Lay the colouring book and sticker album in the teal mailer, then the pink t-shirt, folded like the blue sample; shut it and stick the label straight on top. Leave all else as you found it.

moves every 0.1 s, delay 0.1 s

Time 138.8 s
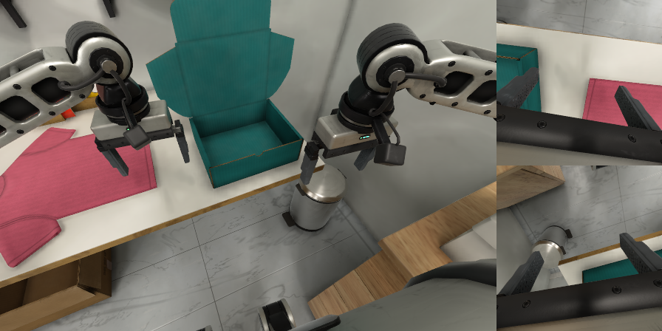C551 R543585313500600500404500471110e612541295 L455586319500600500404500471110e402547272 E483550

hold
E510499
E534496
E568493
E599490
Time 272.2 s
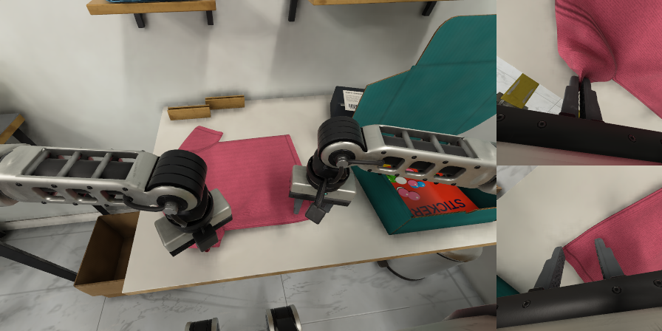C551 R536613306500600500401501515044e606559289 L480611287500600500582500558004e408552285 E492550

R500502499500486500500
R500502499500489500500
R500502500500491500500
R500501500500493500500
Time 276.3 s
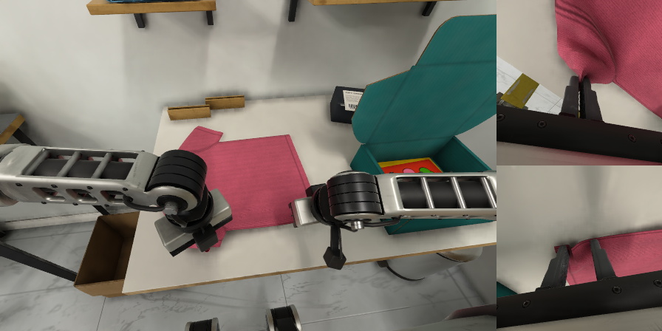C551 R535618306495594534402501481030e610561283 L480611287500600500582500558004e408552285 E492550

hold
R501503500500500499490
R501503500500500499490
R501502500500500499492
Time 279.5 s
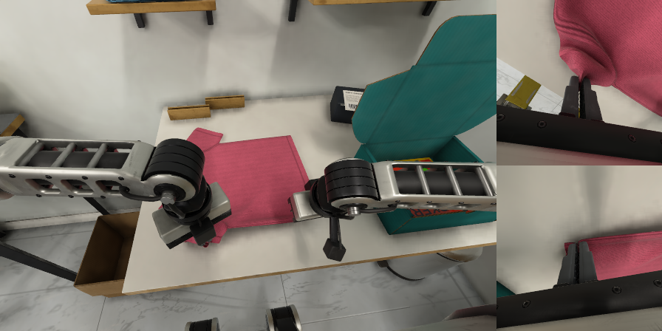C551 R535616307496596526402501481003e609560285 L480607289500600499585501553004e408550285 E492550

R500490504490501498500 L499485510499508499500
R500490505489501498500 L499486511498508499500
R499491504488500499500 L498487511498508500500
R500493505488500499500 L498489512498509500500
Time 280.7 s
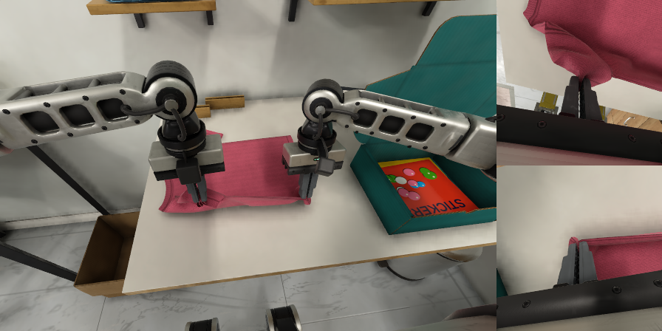C551 R534607315503597474401499484003e598556297 L478594305502599486598501518004e409542287 E492550

R499498508488500498500e486495511 L498500513495507498500
R499500509488500499500e486491512 L498501513495507498500
R499501510489500499500e485490512 L498502512495506498500
R499501510489500498500e483491512 L498503512494506498500
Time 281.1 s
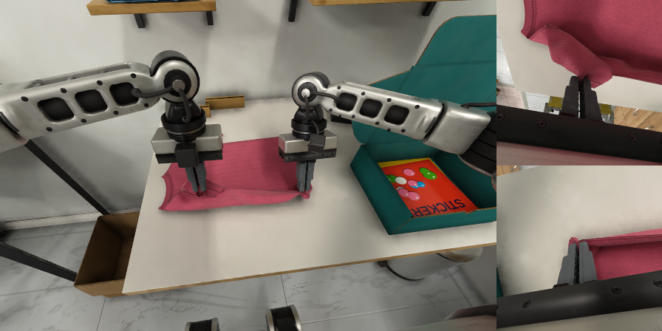C551 R534607318505590457401498484003e592554301 L477594311503598478600499507004e411542289 E492550

R499501510490500498500e483492511 L498504512494506498500
R500502509491500499500e484495509 L499504511495505498500
R500502508492500499500e484496508 L499504509496504498500
R499502507493500499500e485498506 L499504507497503498500
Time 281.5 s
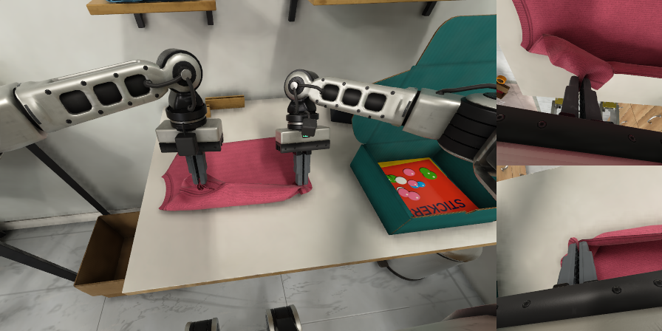C551 R534607323507581442401498485003e582550307 L476596316504595469600495498004e415543291 E492550

R499501505495500499500e489498504 L499503505498503499500
Re495498502
hold
hold
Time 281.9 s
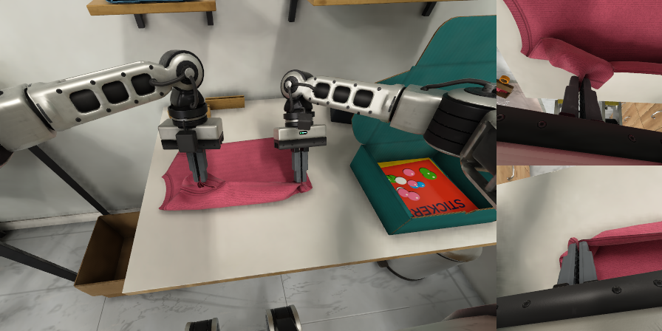C551 R533608324508579439401498485003e579550308 L476597317504594467600494496004e417544291 E492550

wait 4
L499500500
hold
hold
hold
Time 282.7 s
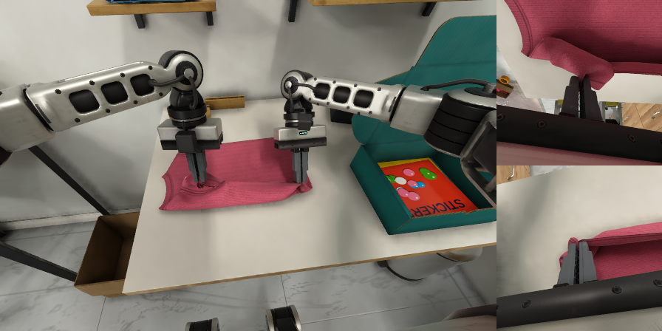C551 R533608324508579439401498485003e579550308 L475597317504594467600494496004e416544291 E492550

hold
L499499498497499500500
L498498496494497501500
L498498494493496501500
L498497493492496501500
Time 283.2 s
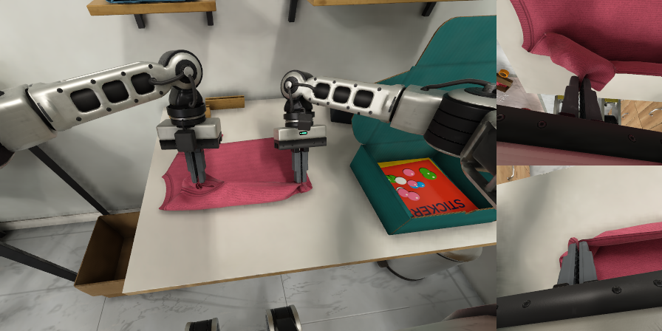C551 R533608324508579439401498485003e579550308 L475596316504592462600495499004e417544291 E492550

L496496493491495502500
L497496493491495502500e501495501
L497497492491495501500e500491502
L497497493491495501500e500494501
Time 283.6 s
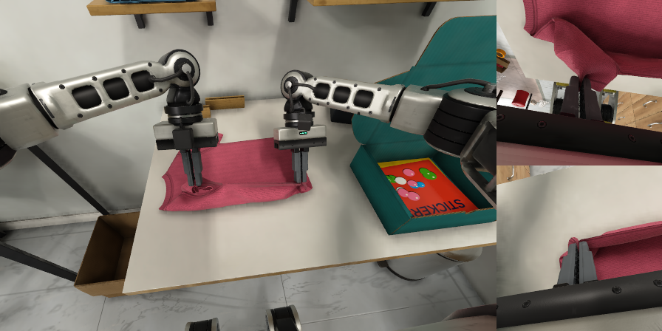C551 R533608324508579439401498485003e579550308 L474595313506586450600498507004e417544292 E492550

L497496494492496501500e501497501
L498497495494498501500e501496501
L499499497497499501500e500498500
hold
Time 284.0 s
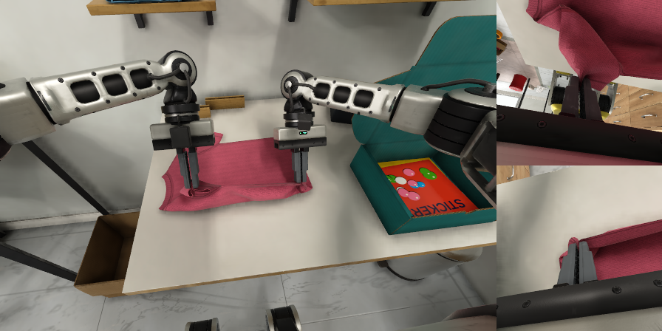C551 R533608324508579439401498485003e579550308 L473594310507581441599500512004e418541292 E492550

hold
L499500500
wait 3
R500501501501500500500 L499501505499500499500
R499501503502500500500e500494502 L499503510498501499500e509497503
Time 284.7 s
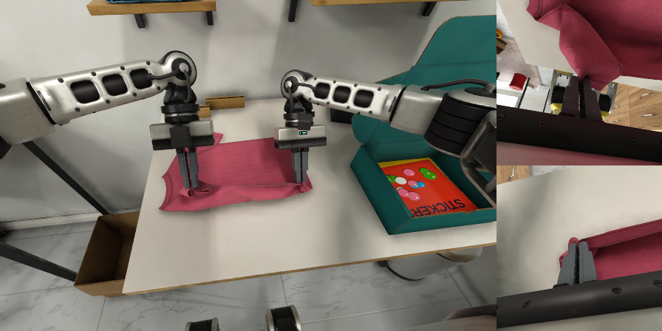C551 R533608324508579439401498485003e579550308 L472594311508581441599500513004e417541292 E492550

R499501504503500500500e500492502 L499506514498502499500e514495506
R499502505504500500500e500493502 L499509517499502498500e517499506
R498503506505500501500 L499512519500503498500
R498503507505499501527 L499514520501503498526
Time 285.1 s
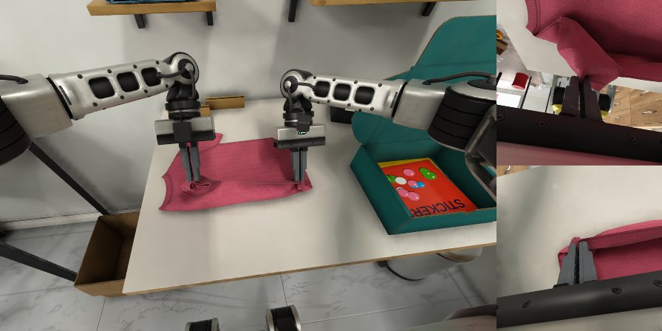C551 R533609326507582444401498485003e580547309 L472598318508579439600497509004e425542295 E492550

R498502509506500501500 L499512519503503498500
R497499510508500501528 L499508517506502499533
R497493511511500501500 L499501516510501501500
R496486512513500501504 L498493517513500502504
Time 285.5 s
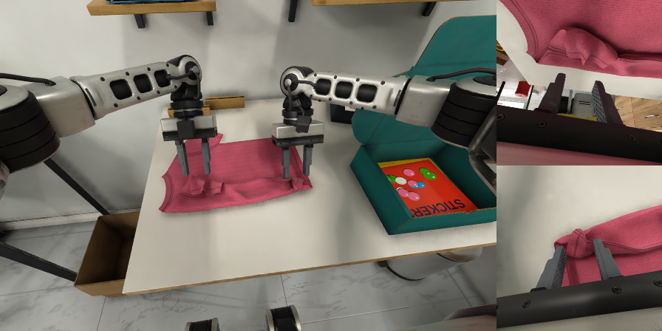C551 R532609330506588452401498484040e580546309 L472601325508582444600495506040e430543296 E492550

R495478511515500502500 L496482515515500502500
R495471509516500502500 L495473511516500502500
R495468505515500502500 L494470507516500502500
R495471502514500502500 L494473504514500502500
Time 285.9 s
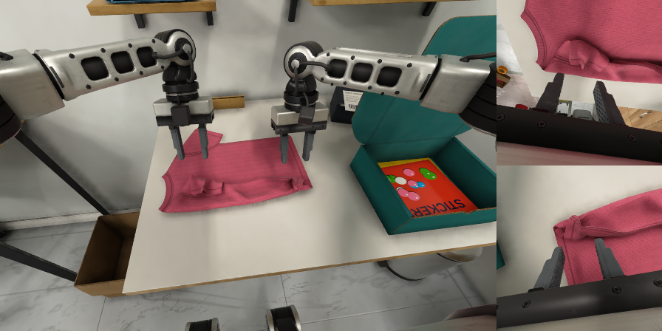C551 R530598335504596474401500484044e586540308 L470592331505593464600497505044e424535295 E492550

R498483501509500501500 L496484502509500501500
hold
R500500501
hold
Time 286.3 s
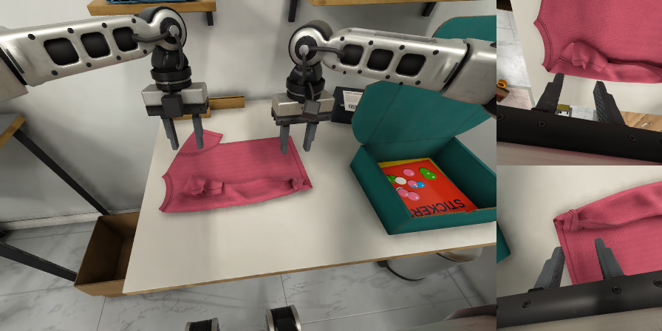C551 R529592335502599485401500484044e589536307 L468587332503597475600498504044e418529293 E492550

L500500500
R500500499500503500500
R500500499501506500503
R500501498501509500500
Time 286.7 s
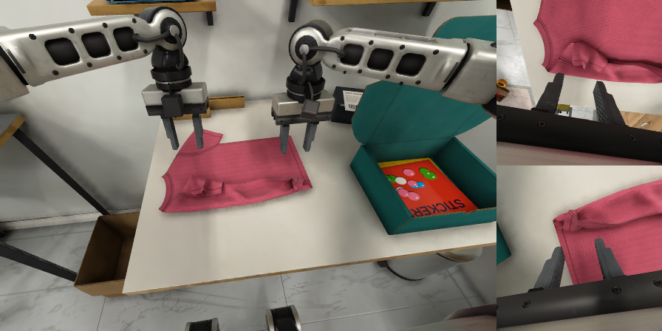C551 R529592335502599485401500487044e589536307 L468587332503597475600498504044e418529293 E492550

R500501498501512499500
R501501498502514499500
R501501497502516499503
R500502496502517499500
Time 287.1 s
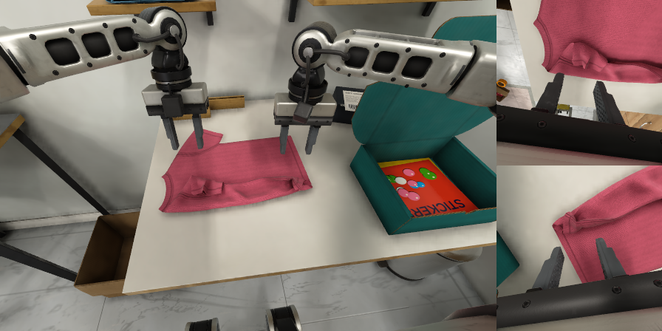C551 R529592334500599487400501506050e591536306 L468587332503597474600498504044e418529293 E492550

R500503497502516499500
R501504497502516499500
R502504497502516499504
R502504497502516499500
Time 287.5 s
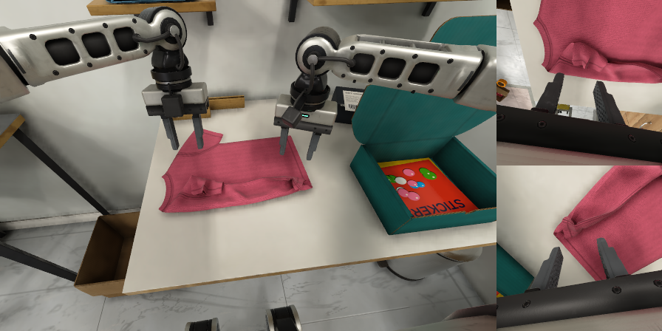C551 R529594332499600491406502534054e594537304 L468587332503597474600498504044e418529293 E492550

R502505497502517499500e504497498
R501506497502517499500e504497498
R501506497502516499504e503501498
R502507496502516499500e504504497
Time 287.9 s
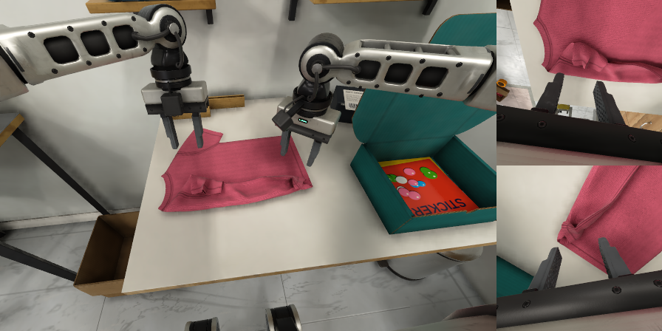C551 R530596331499600494418502557058e596536303 L468586332503597474600498504044e418529293 E492550

R502508497502516499500
R502509497502516499500
R502510497502516499500
R502510496502516500500
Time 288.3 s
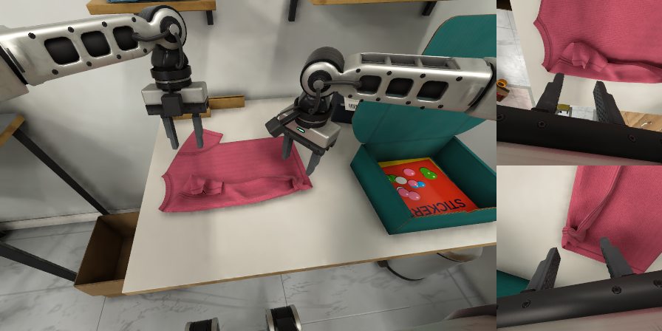C551 R531599330499600497433501574058e597537302 L468586332503597474600498504044e418529293 E492550

R502512496502516499500
R502519497501514499500
R501525497500511500500
R502524498500508500500
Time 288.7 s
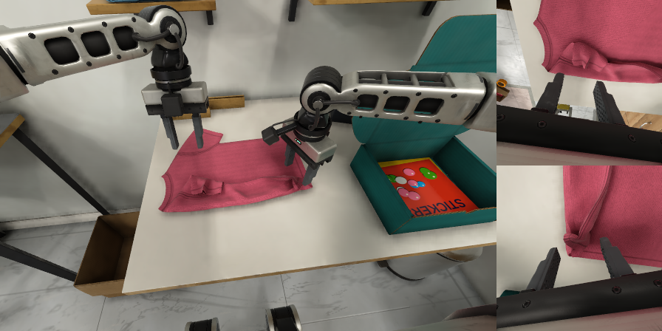C551 R532608328500600499453500588058e598542301 L468586332503597474600498504044e418529293 E492550

R501520498500505500500
R500511499500503500500
R500503500
R500500500
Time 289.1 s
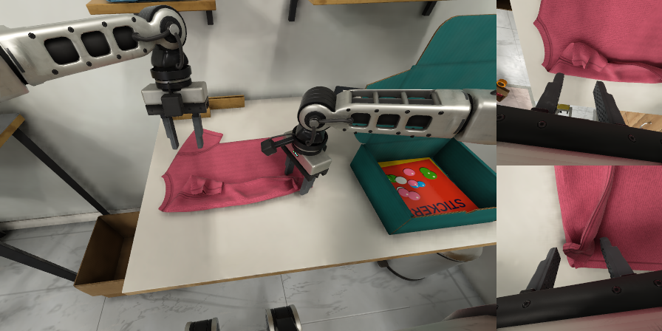C551 R532613327500600500457500590058e597544301 L468586332503597474600498504044e418529293 E492550

hold
R500500500500500500482
hold
R501500501501499500473
hold
